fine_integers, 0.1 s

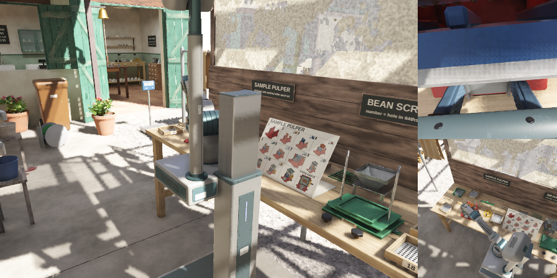R 650 -284 33, 1 -5 -100, -100 -1 -1, 55. Base. Camera -954 702 652, 78 -54 -31, -57 -82 0
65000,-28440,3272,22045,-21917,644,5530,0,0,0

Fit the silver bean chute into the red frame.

64936,-28526,3070,22054,-21923,660,4525,3,0,0
